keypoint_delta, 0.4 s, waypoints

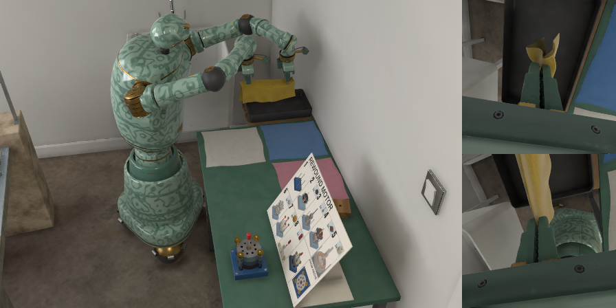R 50 1151 1925, 6 97 24, 9 24 -97, 2. L 229 1153 1944, 6 97 23, 8 23 -97, 2. Base. Camera 1335, -2 63 77, 100 2 0

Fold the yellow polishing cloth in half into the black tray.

R530505519507490523507491533 L529504525509493531509491521 B500500500
